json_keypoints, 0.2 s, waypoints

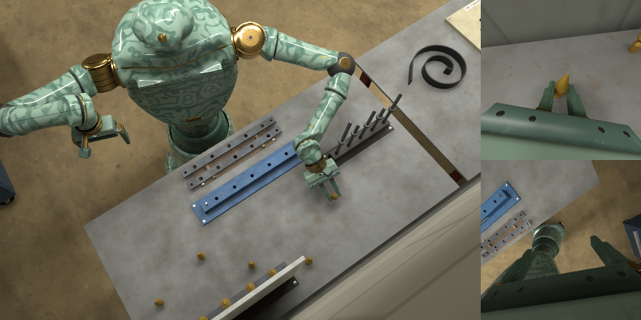R 327 -250 324, 0 0 -100, 0 -100 0, 110. L 564 418 48, 69 33 -64, 18 -94 -29, 23. Base. Camera 902 68 1394, -37 5 -93, 22 97 -4
{"right": {"points": [327.0, -250.4, 443.8, 326.9, -185.4, 323.8, 326.9, -315.4, 323.8]}, "left": {"points": [481.0, 377.4, 124.5, 568.3, 397.4, 41.8, 560.4, 437.8, 54.5]}, "base": [0.0, 0.0, 0.000]}

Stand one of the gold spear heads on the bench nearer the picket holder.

{"right": {"points": [327.0, -250.7, 443.7, 326.9, -185.7, 323.7, 326.9, -315.7, 323.7]}, "left": {"points": [481.0, 378.1, 121.4, 568.9, 411.9, 46.4, 562.7, 430.5, 50.2]}, "base": [-0.1, 0.1, 0.000]}
